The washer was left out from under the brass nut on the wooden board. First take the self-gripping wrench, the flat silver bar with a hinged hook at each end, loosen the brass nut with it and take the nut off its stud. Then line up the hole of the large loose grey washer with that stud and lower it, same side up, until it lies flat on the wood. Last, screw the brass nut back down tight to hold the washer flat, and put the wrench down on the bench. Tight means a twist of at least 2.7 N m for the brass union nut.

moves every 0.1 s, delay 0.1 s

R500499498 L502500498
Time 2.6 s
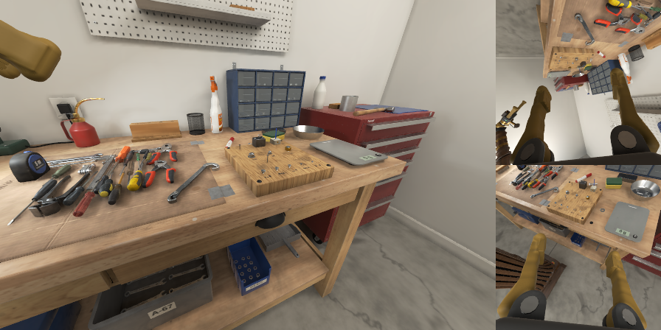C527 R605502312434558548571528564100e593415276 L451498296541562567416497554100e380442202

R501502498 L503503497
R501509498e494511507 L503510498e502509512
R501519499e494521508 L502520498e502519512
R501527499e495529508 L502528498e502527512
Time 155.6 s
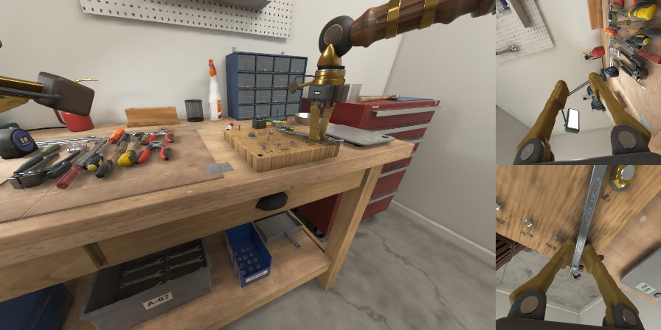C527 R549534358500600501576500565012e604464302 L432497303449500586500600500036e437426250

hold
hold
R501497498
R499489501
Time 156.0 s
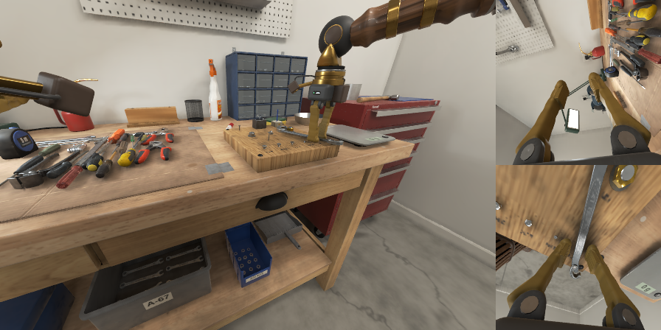C527 R549534358500600500576500565026e604464302 L432497303449500586500600500036e437426250

R495480505500500500506
R486476514
R478477522
R475483525
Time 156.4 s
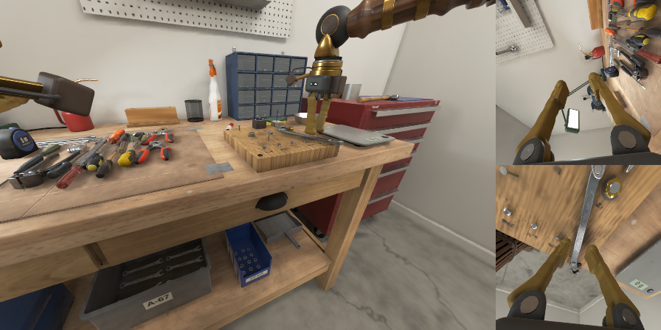C527 R546529361500600500576500565026e602462303 L432497303449500586500600500036e437426250

R477490523
R485495515
hold
hold
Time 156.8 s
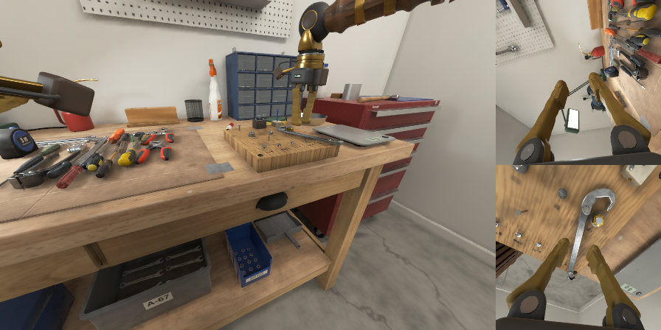C527 R539525368500600500576500565032e591460308 L432497303449500586500600500036e437426250

hold
hold
R502511496500499500496
R503521495500498500500
R503526494
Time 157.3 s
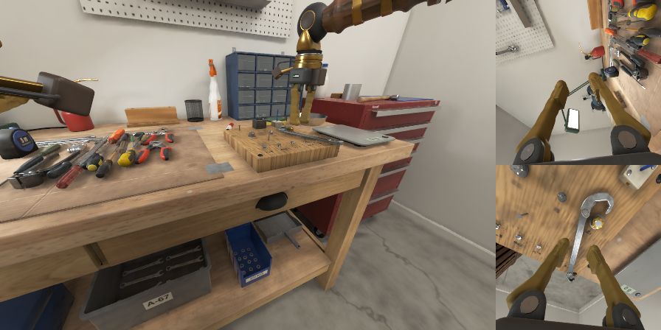C527 R539527369500600500575500566028e590461308 L432497303449500586500600500036e437426250

R503523495500498500500
R502515497
R501508497
R501503498
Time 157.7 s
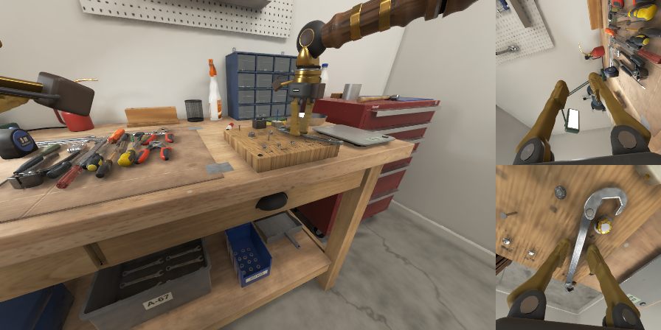C527 R539534368500600500574500567028e591463309 L432497303449500586500600500036e437426250

hold
hold
R501501498500500500472
hold
hold
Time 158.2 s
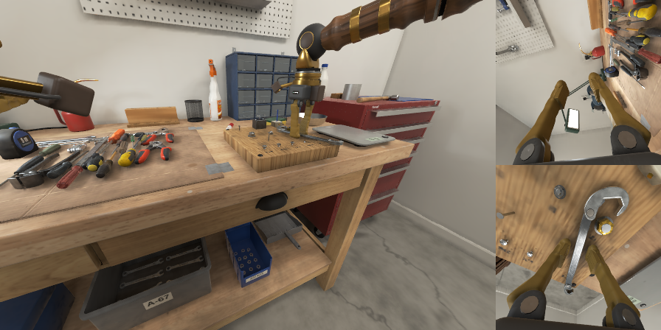C527 R539534368500600500574500567019e591464309 L432497303449500586500600500036e437426250

R500501497
hold
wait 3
R503493498
R507481500e486504506
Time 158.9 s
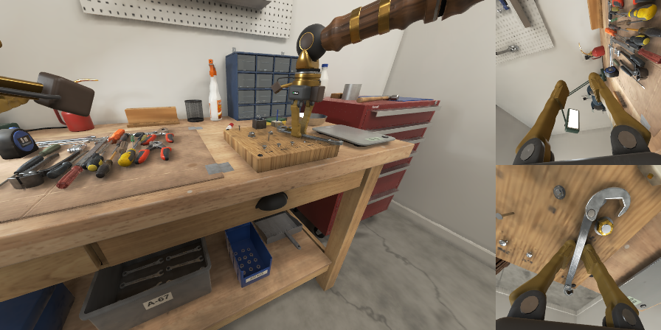C527 R539535368500600501574500567012e591464309 L432497303449500586500600500036e437426250

R518470506500504500500e489499504
R531466513500511500500e491498503
R542475518500517500500
R549491522500520500500
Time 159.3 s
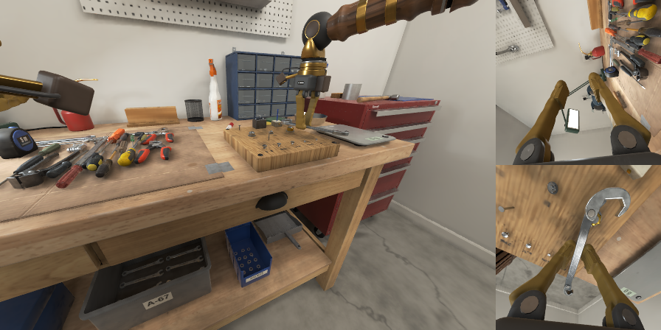C527 R545526371500600500578500562012e593462307 L432497303449500586500600500036e437426250

R547512520500520499500
R539531515500519499500
R527540510501515499500
R517540504
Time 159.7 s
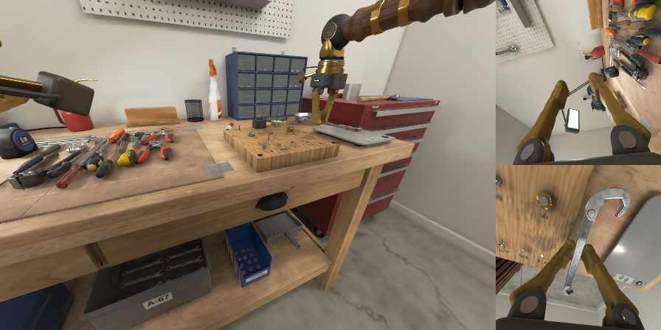C527 R559531378500600499590501544012e595466307 L432497303449500586500600500036e437426250

R509533500
R504523498501502500500
R502514497
R501507497
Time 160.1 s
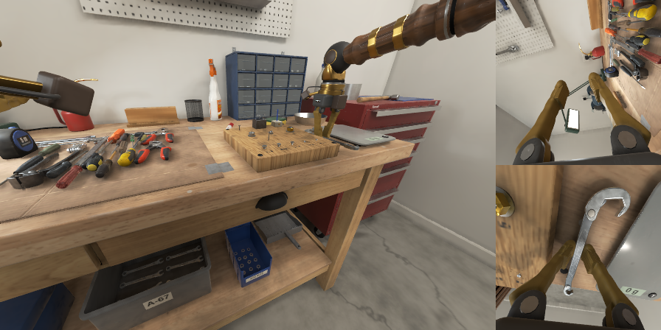C527 R562541379500600500592500539012e594469308 L432497303449500586500600500036e437426250

hold
hold
hold
hold
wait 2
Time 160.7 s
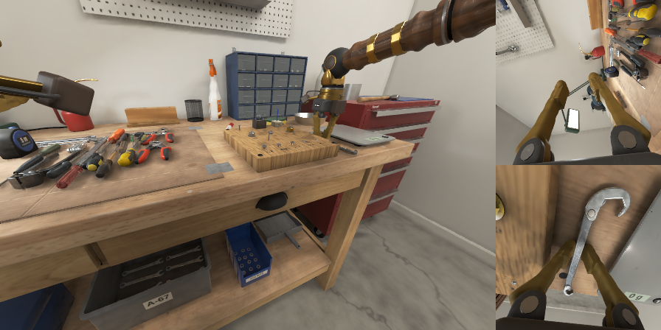C527 R562543379500600500592500538012e594470308 L432497303449500586500600500036e437426250

R500498497
hold
hold
R501498497
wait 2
R501498497500500500518
hold
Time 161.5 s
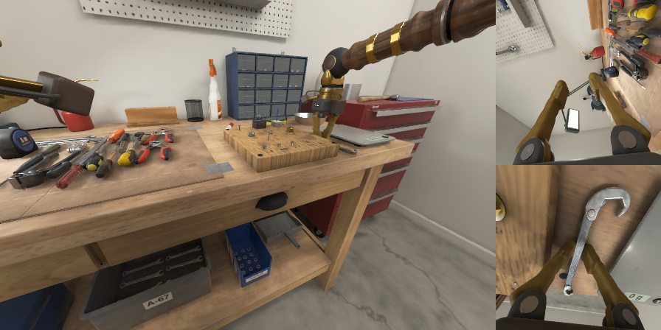C527 R562543379500600500592500538012e594470308 L432497303449500586500600500036e437426250

hold
hold
hold
hold
R502492496
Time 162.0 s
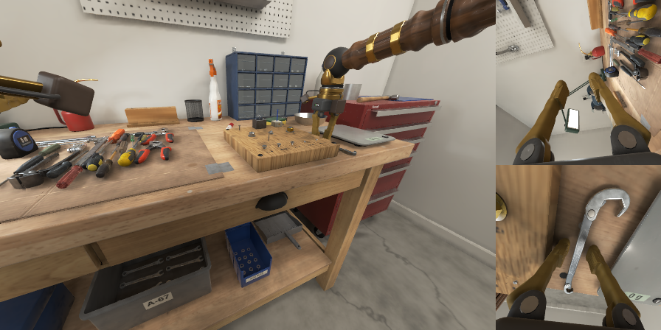C527 R562543379500600500592500538030e594470308 L432497303449500586500600500036e437426250

R502478495
R503463493502501500500
R504453491506503501500
R505451489511506503500
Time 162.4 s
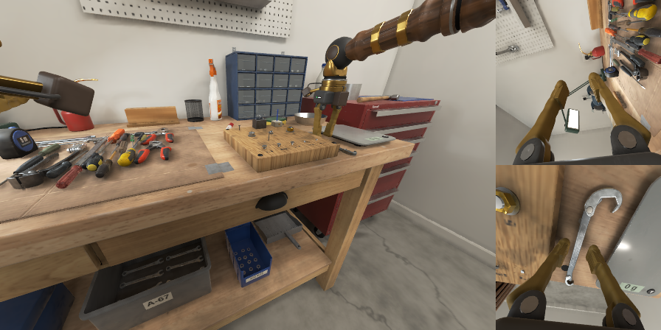C527 R562534378499600502593500538030e597466306 L432497303449500586500600500036e437426250

R507453487515508504500
R507455484518509505520
R508457482519510506500
R509459480519510506500
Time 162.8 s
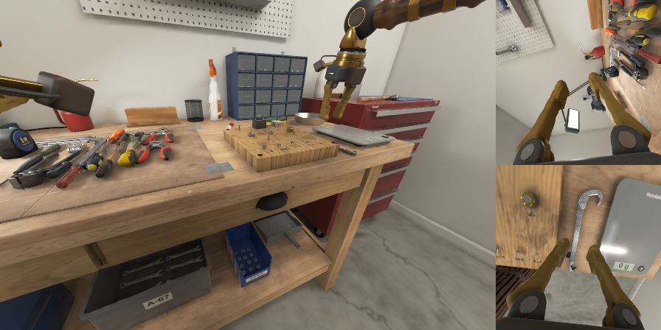C527 R564521375496598519595498530037e607462299 L432497303449500586500600500036e437426250

R510460478519510506500
R510462477519510506500
R510464477518509505500
R508472481514507504500
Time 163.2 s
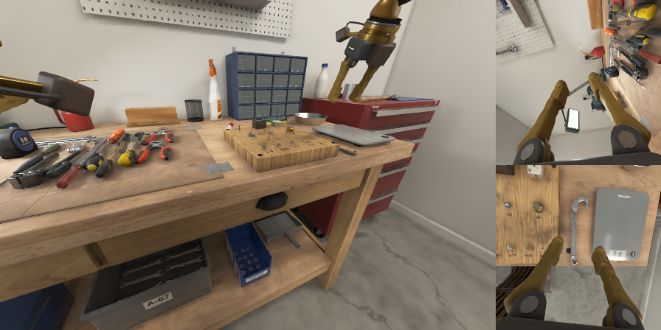C527 R567509369494591540598499518050e621463288 L432497303449500586500600500036e437426250

R506482487509504503500
hold
hold
hold
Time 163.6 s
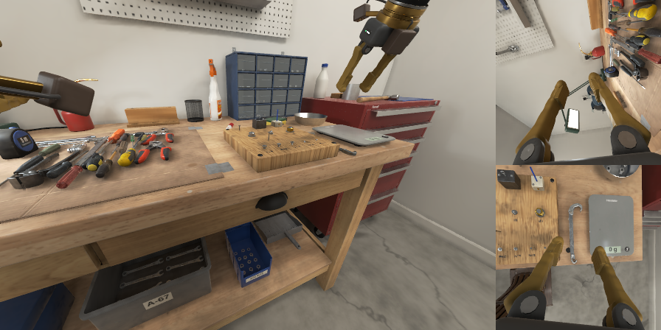C527 R568503365493586550599500514050e627467281 L432497303449500586500600500036e437426250

hold
hold
hold
hold
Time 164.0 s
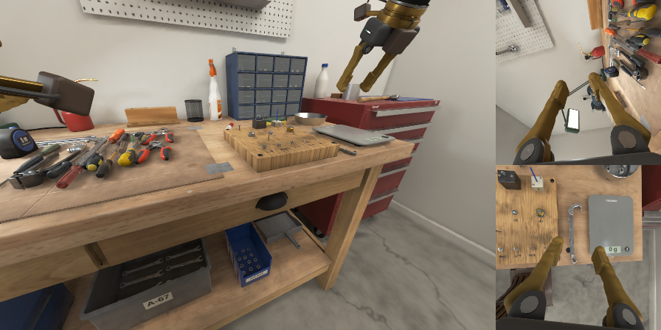C527 R568503365493586550599500514050e627467281 L432497303449500586500600500036e437426250

R501500498
hold
hold
hold
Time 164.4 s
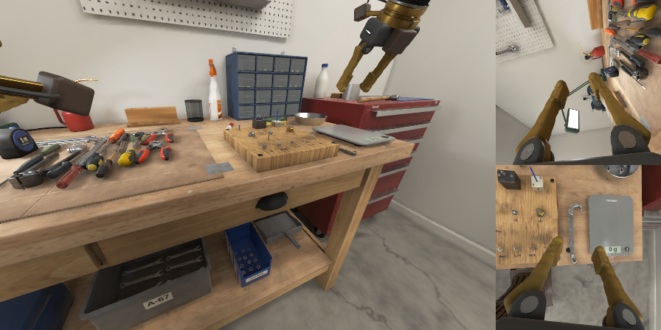C527 R568503365493586550599500514050e627467281 L432497303449500586500600500036e437426250

done
